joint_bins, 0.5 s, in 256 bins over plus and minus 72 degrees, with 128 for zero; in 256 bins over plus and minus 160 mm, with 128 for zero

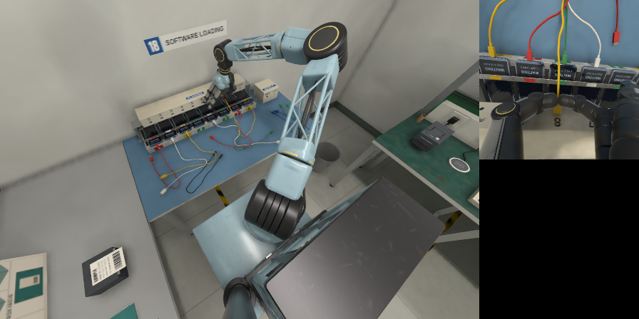R joints 62 61 68 92 -59 63 -72, 764 -255 947, 11 5 -99, 0 100 5, 0, tips 0 -14 158, 30 114 166, 0 8 160, -30 110 168. Torso joints 494. Base. Camera -3 163 1631, 44 -31 -85, -57 -82 0

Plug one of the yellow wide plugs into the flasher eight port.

129 128 128 129 127 128 129 0 128 130 127 128 124 131 128 124 125 128 125 130 129 128 128 128
